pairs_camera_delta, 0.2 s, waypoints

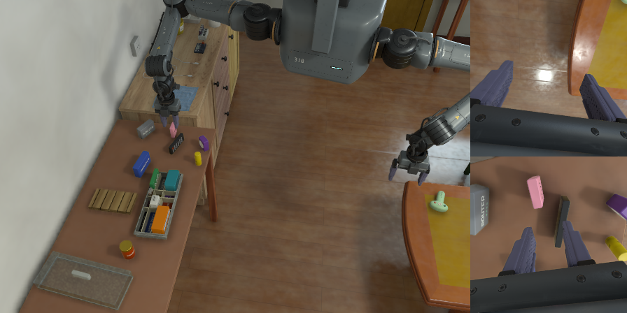R -267 -136 1736, 2 67 74, 99 12 -13, 39. L 636 82 1564, 2 67 74, 97 17 -17, 94. Base. Camera 1974, -2 -67 -74

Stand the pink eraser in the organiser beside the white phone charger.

R: position x=-4 y=-21 z=+38 rotation rx=+0.0 ry=+0.3 rz=+0.4 | L: position x=+0 y=+0 z=+0 | base forward=+0 left=+0 turn_left=+0.0
